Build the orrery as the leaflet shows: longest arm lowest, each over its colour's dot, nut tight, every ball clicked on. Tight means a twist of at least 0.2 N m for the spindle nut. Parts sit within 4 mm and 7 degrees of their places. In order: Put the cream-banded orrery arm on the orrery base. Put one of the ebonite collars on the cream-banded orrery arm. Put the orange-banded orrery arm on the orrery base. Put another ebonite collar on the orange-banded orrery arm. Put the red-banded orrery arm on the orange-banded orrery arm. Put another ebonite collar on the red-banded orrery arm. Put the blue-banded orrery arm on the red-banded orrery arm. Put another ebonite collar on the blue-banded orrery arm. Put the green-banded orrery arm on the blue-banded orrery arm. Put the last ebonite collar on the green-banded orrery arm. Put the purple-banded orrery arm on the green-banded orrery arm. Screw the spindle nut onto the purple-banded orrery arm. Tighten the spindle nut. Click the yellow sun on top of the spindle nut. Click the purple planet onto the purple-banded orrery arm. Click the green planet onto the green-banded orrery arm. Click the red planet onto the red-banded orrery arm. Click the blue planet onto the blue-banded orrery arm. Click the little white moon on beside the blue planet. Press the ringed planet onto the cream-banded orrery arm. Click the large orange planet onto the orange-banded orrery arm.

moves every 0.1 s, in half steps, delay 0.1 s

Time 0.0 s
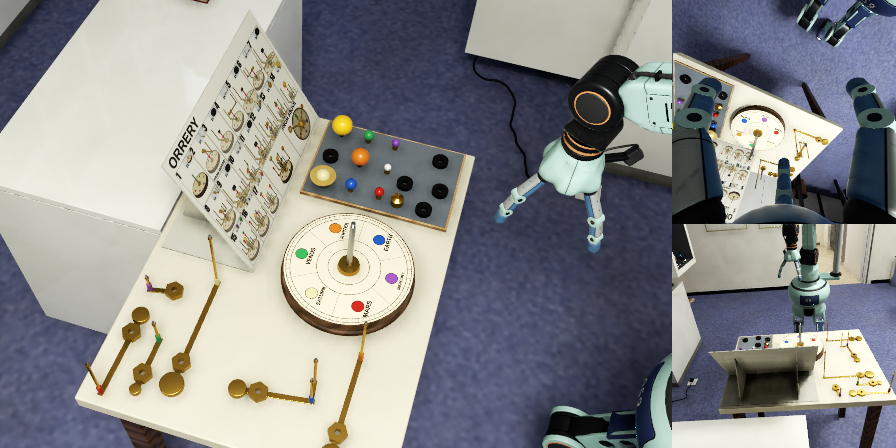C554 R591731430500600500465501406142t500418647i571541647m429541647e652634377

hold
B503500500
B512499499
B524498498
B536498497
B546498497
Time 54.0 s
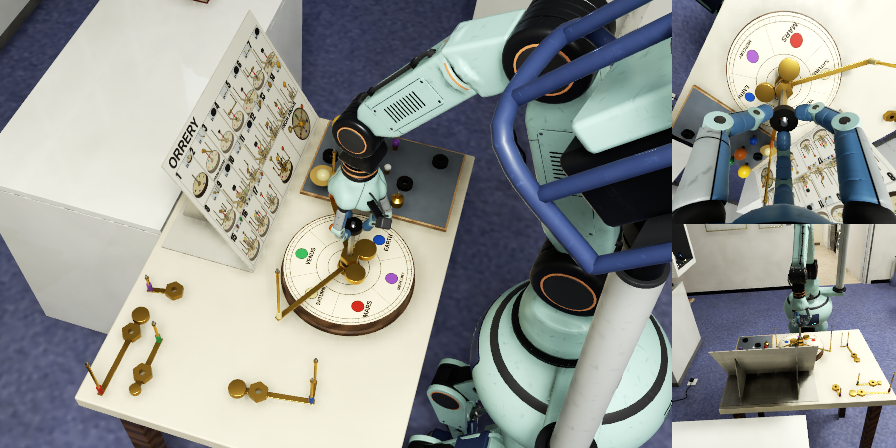C554 R517769448500600500400500507029t500477646i519511646m480511645e566640419

hold
hold
hold
R500510500
R500522500
R500534500
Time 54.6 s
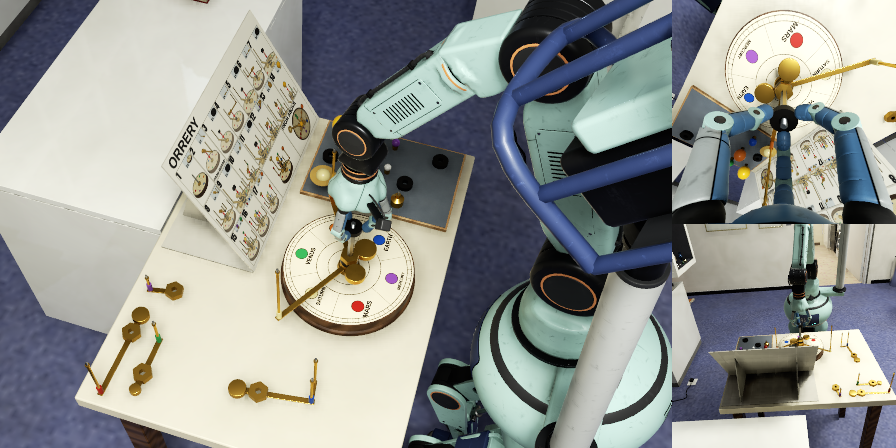C554 R517771448500600500400500507029t500477646i519511646m480511645e565641420

R501540502
R501542502
R500542500
R500544500
R501542502
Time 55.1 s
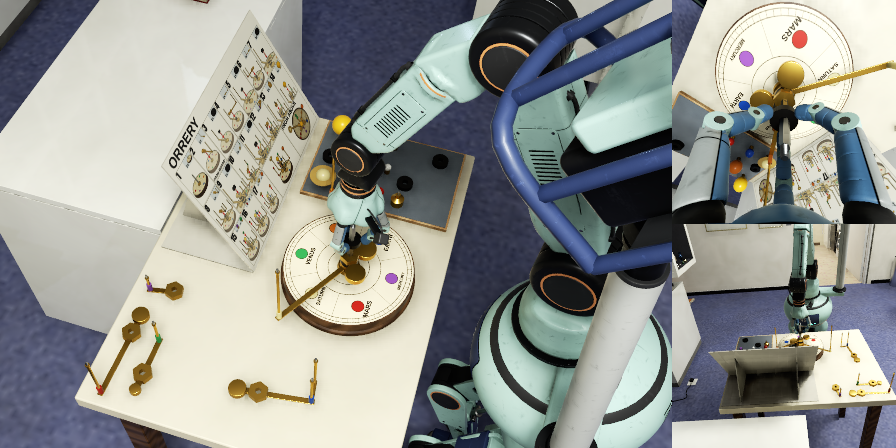C554 R517781448500600500400500507029t500477646i519511646m480511645e557645424

R501536502
R500526500t500505498i494496497m505497498
R500516500t500502499i498499499m502499499
Rt500499500i501501500m499500500
Rt500497500i502501500m497501500
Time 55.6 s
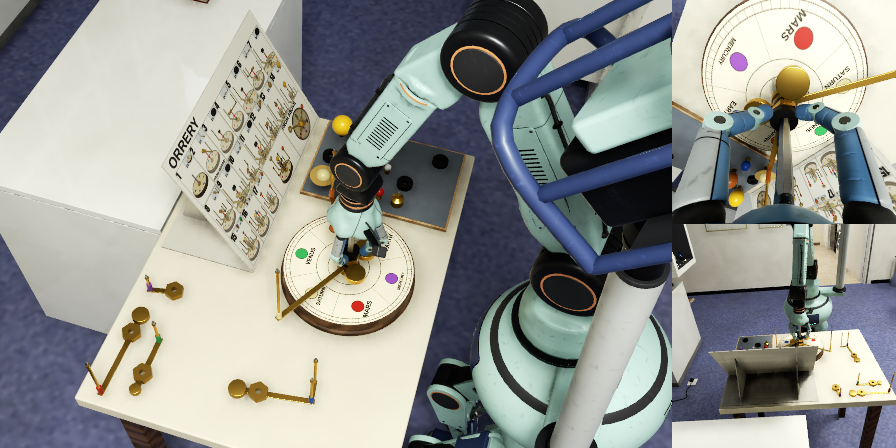C554 R517790448500600500400500507030t500477646i520512646m480511645e551649428

R500500500m498501500
hold
Ri501501500
R500496500t500499501i502501501m499501501
R500480500t500498501m498501501
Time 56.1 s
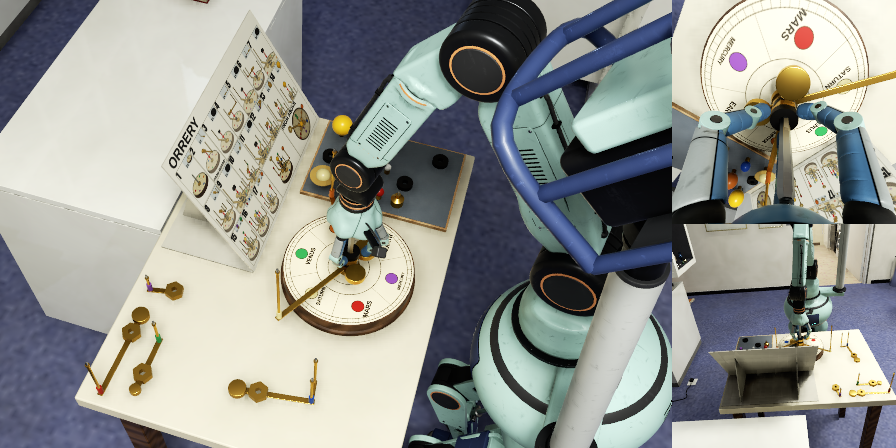C554 R517790448500600500400500507035t500474646i522513646m478512645e550649428

R500458500i502501501m498502501
R500436500
R500420500t500499500
R500412500
R500414500
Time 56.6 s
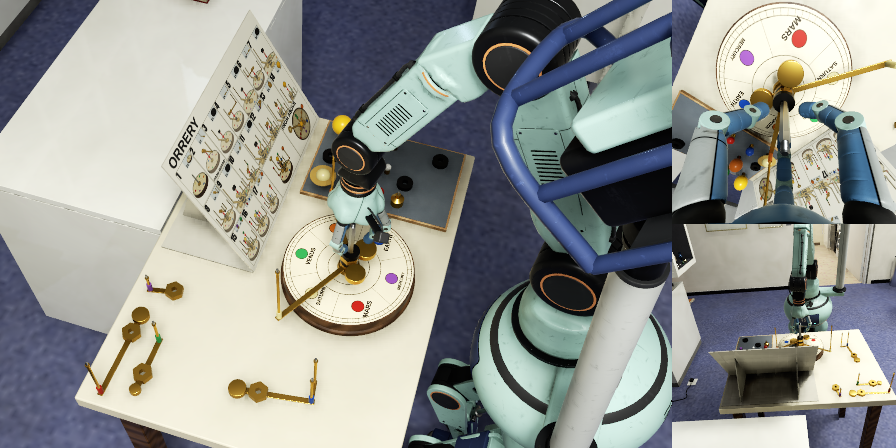C554 R517777448500600500400500507039t500472647i524514647m476514646e561643422

R496414505
R494418516
R485438548
R475460579
R467478598
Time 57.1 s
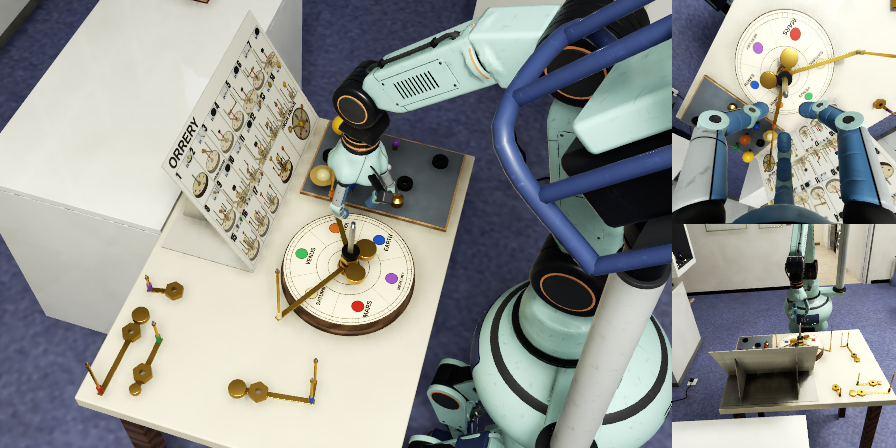C554 R515755453500600500400500507040t500472647i524514647m476514646e573637416

R466486603
R467494605
R469502598
R479520567
R488534535
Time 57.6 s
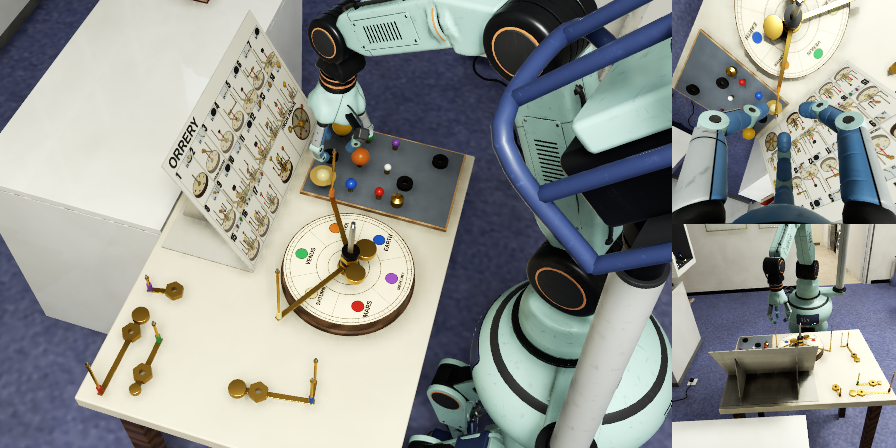C554 R507751480500600499400501507040t500472647i524514647m476514646e562644429

R497526512
hold
hold
hold
R500514500
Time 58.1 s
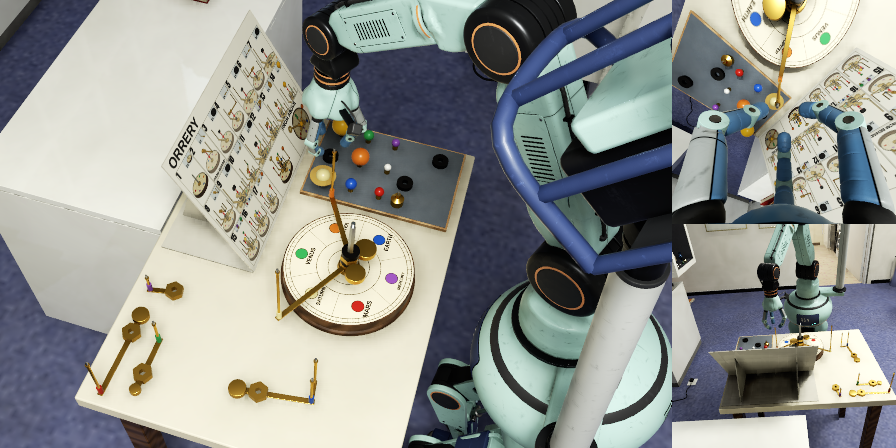C554 R506756485500600500400500507040t500472647i524514647m476514646e559647433

R500528500
R497542500
R499550498
R499552498
R500546500
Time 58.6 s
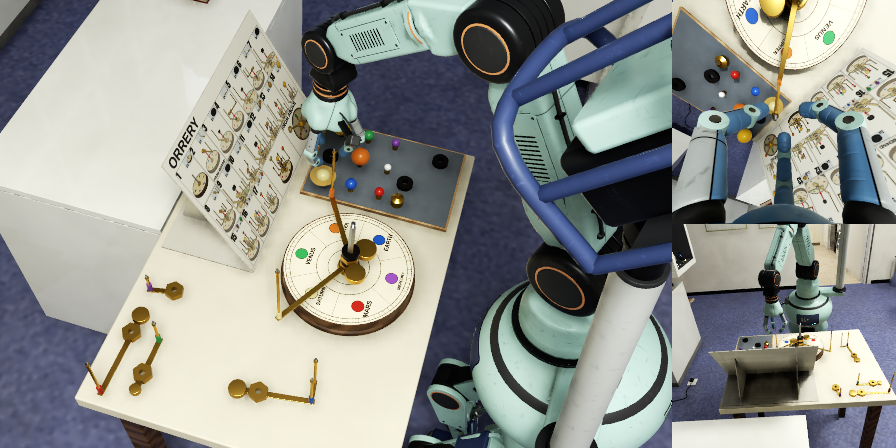C554 R505764484500600500400500507040t500472647i524514647m476514646e555649436

R500536500
R500526500
R497514500
R494504499
R493500497
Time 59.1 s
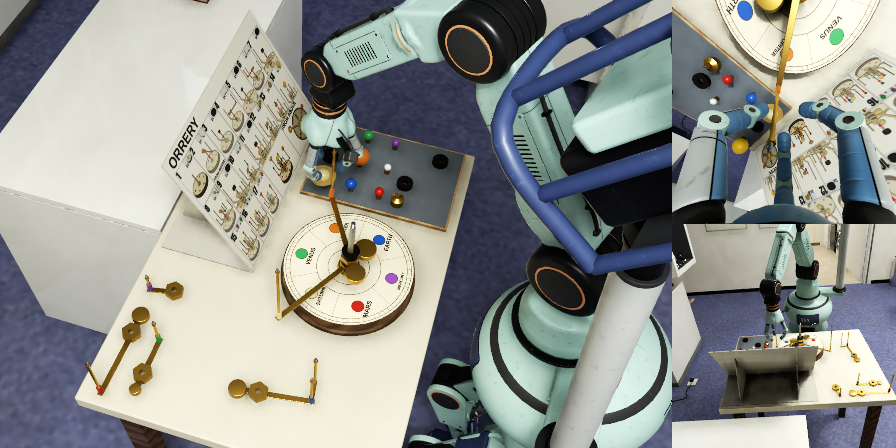C554 R505773484500600500400500507040t500472647i524514647m476514646e552652439

R493500497
R494500499
R494500499
hold
R500500500
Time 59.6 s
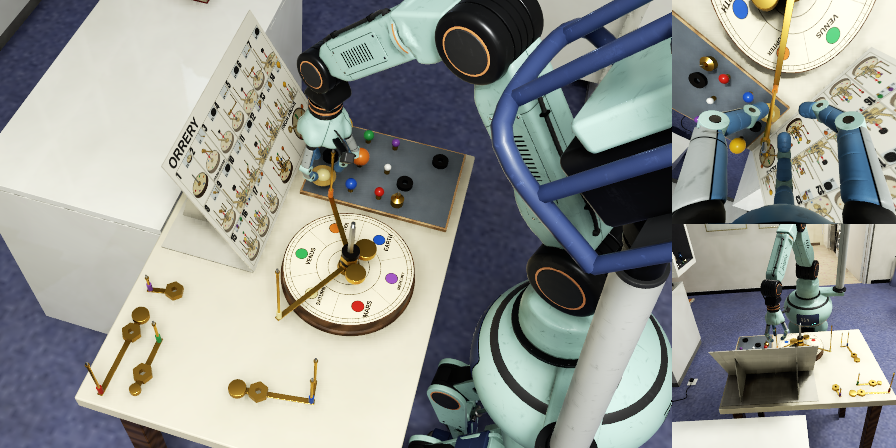C554 R503773484500600500400500507040t500472647i524514647m476514646e551653439

R504500502
R506500501
hold
R503500500
hold
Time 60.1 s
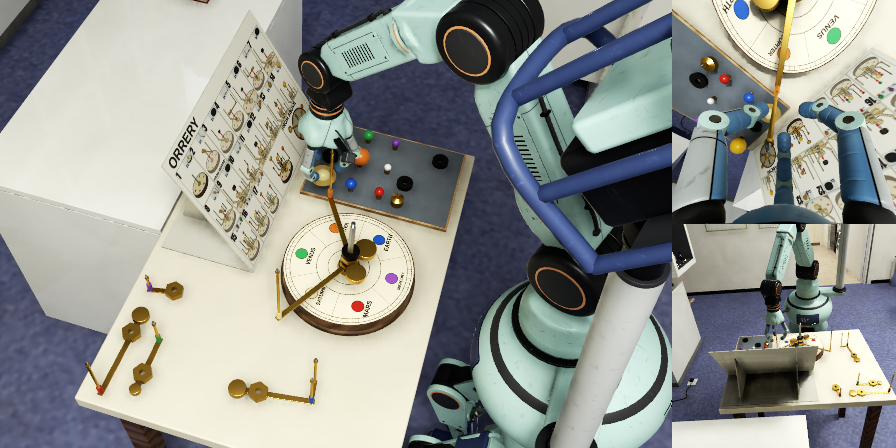C554 R504773484500600500400500507040t500472647i524514647m476514646e552653439

hold
R500478500
R500454500
R500432500
R499420498
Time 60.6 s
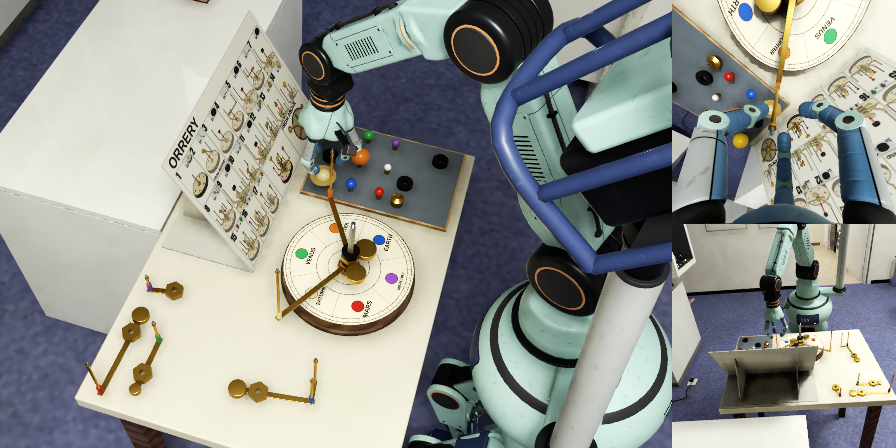C554 R504766484500600500400500507040t500472647i524514647m476514646e554651437

R490416490
R480428475498498501500
R460468450500494500500
R440512430500492500500t500505500i495497500m504497500
R431536421499492498500
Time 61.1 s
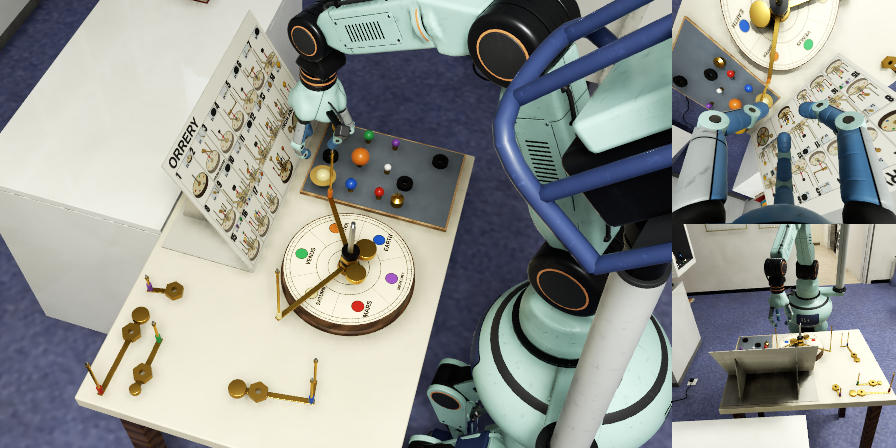C554 R498751476500600501400500504040t500472647i524514647m476514646e559645430

R432540418497492500500t500505500i495497500m504497500
R433538420498492501500t500502499i497498498m503499499
R433538420500492503500t500505498i493496497m507496497
R432540418500492500500t500502499i497499499m502499499
R432540418500494500500t500504499i495497498m505497498
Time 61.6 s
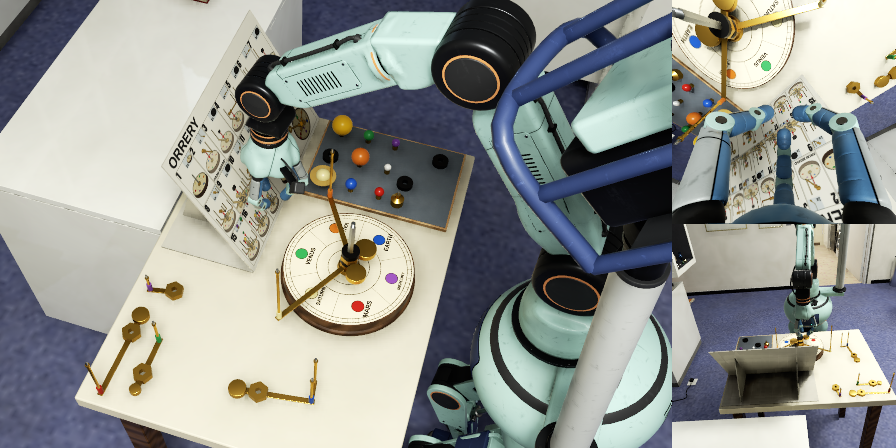C554 R479762454500600500400500497023t500479645i516509645m483510645e548650426

R433538420498494501500t500506498i493496497m507496497
R434538422500492503500t500506498i492495497m507496497
R433538420500492503500t500496502i506503503m495503503
R433538420498492501500i509505504
R433540420498492501500
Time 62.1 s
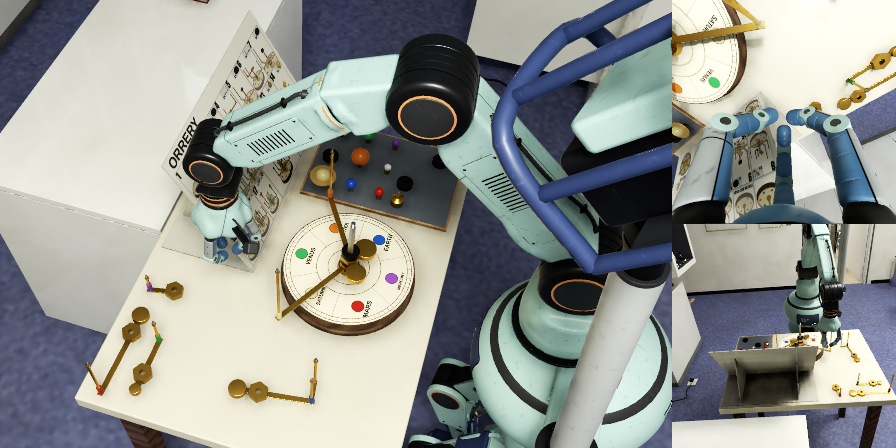C554 R461772432500600501400500490017t500482645i513507645m486508645e534659420

R433540420498492501500
R432540418498492501500
R433538420500492503500
R433538420500492503500
R431538421498492501500
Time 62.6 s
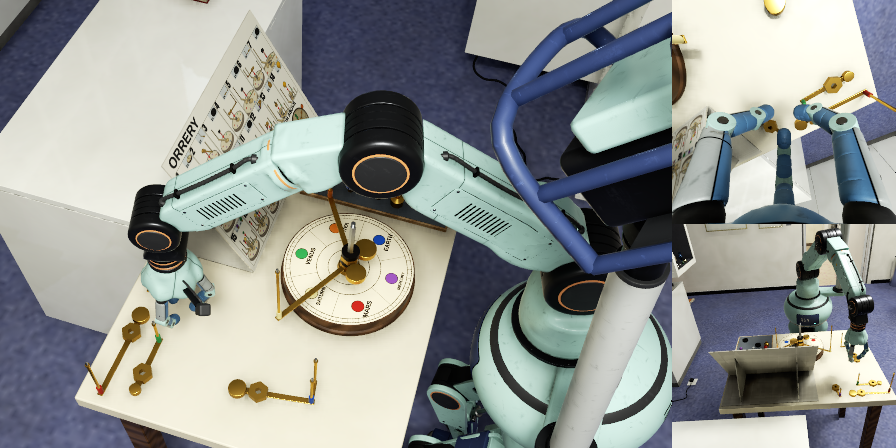C554 R443783410500600500401500483027t500478646i518511646m482511647e519674411

R431540421500492500500
R434544422501492502500
R443554435500494503500
R456566448
R475566471498498501500
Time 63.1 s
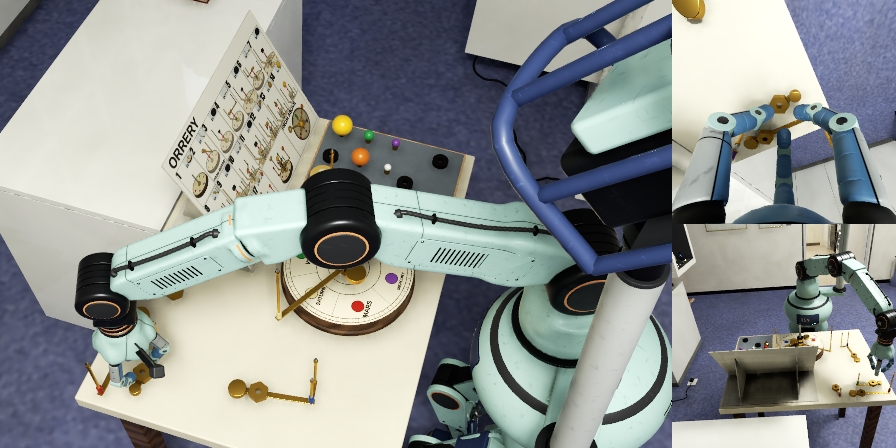C554 R426795390501600501403501477027t500478646i518511647m482511647e507698399

R491554491
R498530501
R500510503
hold
hold
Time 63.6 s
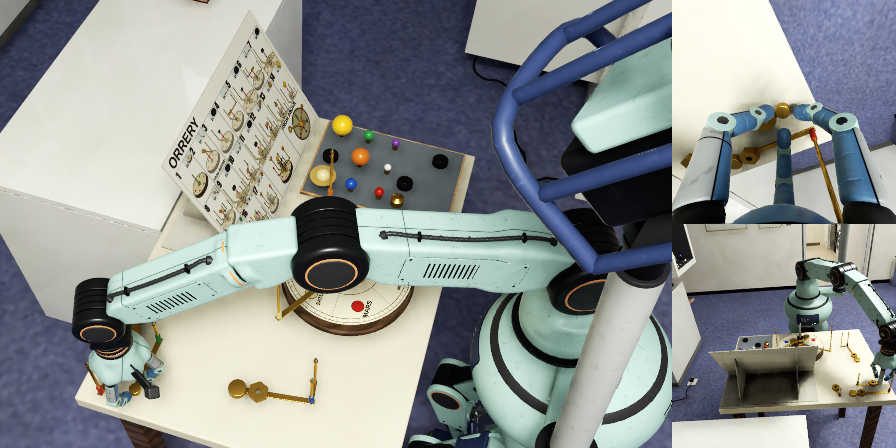C554 R424805388500600500403500476027t500478646i518511647m482511647e504710397

R501504502
R504510502500500503500
R503516500
R500518500
R500516500
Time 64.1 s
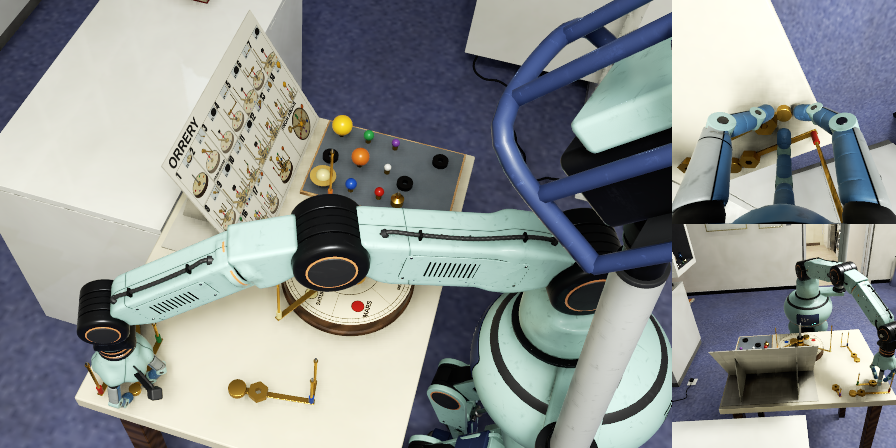C554 R424807388499600500403499476027t500478646i518511647m482511647e504709397

R500510500
R500506500
hold
hold
Rt500505500i496498500m504498500
hold
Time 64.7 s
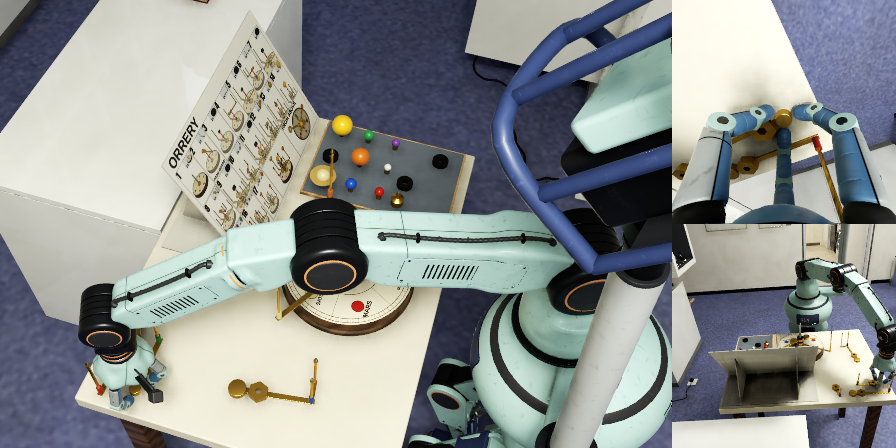C554 R424809388499600500403499476027t500478646i518511647m482511647e504711397

Rt500505500i496498500m504497500
Rt500501499i498499499m502498499
Rt500504498i494497497m506497497
Rt500505498i494496497m507496497
Rm506497497
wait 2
R506500498
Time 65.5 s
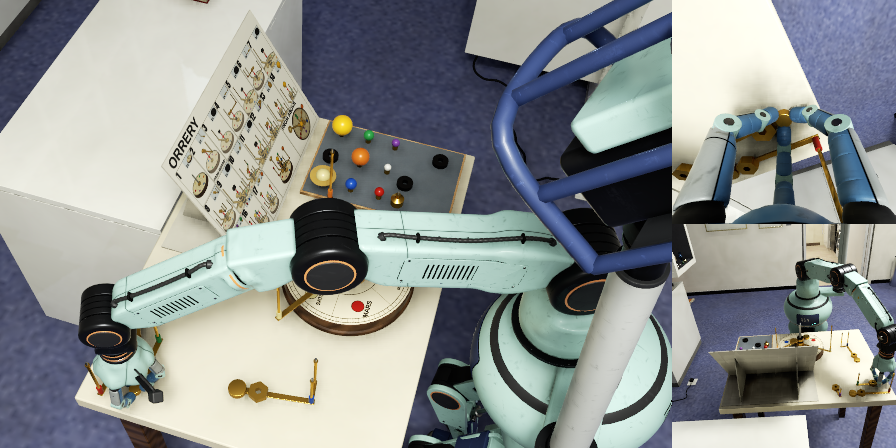C554 R424809388499600500403499476016t500484646i514508646m486508646e504711397

R512500496
R518500494
R523500494
R527500493
R526500491i494498497m504495497
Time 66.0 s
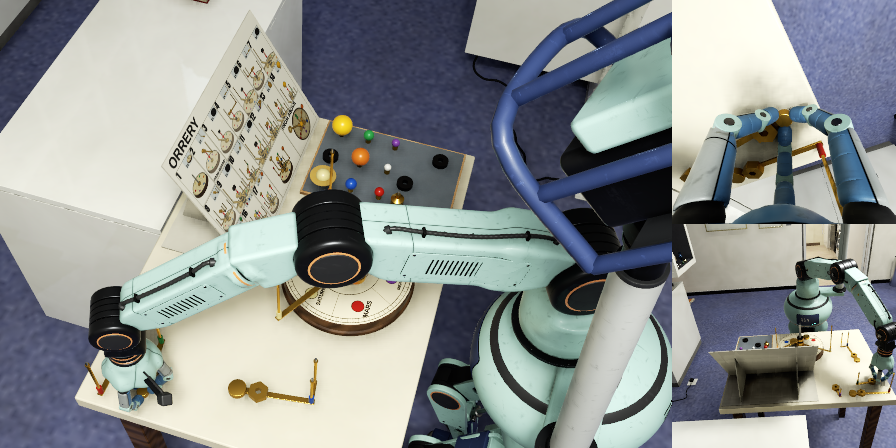C554 R429810387499600500403499476016t500484646i514507646m487509646e505706397

R520498493
R517500496t500503498i495498498m503496498
Rt500501500i499499500m501499500
Rt500499500i502500500m500501500
Rt500497500i503501500m498502500
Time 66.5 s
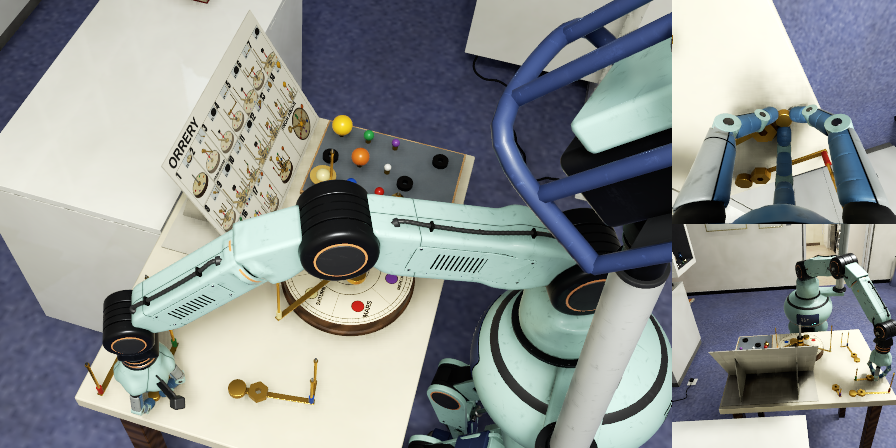C554 R433809385499600500403499476017t500483646i514508646m486508646e507700397

Rt500497500i503502500m498502500
hold
Rt500498500m498501500
Ri501501500m498501500
hold
Rt500499500m498500500
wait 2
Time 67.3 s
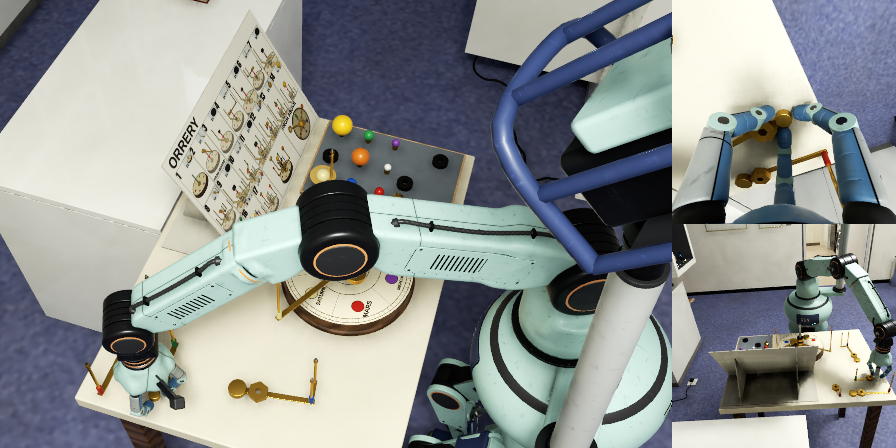C554 R433810385499600500403499476026t500479646i518510646m482511646e507700397

R500478500
R498454501500498500500
R497432510502492499500
R495424521502486499500t500493500i506504500m494503500
R490432537500476500500
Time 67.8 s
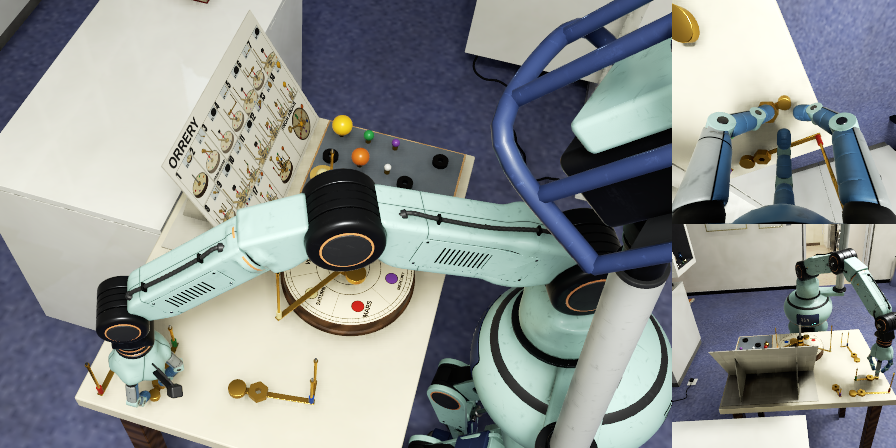C554 R432799387499600500404499472027t500478646i518510646m481511646e508695397

R486448549500466500500
R484468556503462500500
R482482554503462500500
R484494556503462500500
R484498556503462500500i501500500
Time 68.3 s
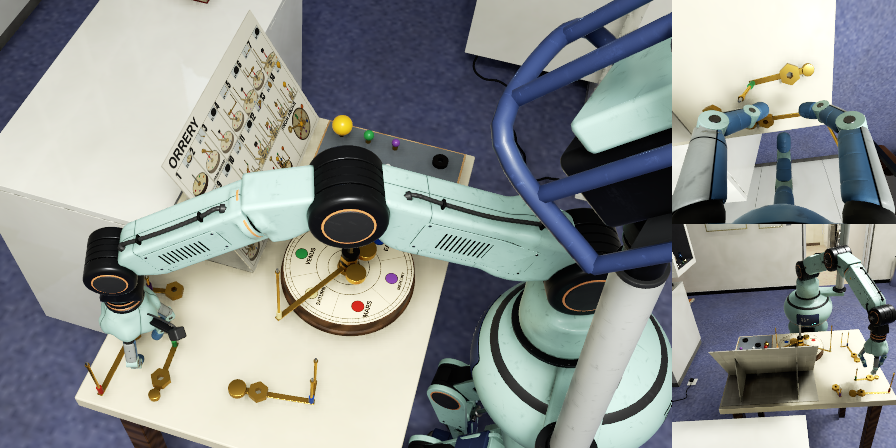C554 R428788400499600501418499443040t500472646i524514646m476514646e510691403

R484502556503464500500
R485506555503464500500
R485512555503462500500
R485522555503462500500
R484542550503466500500
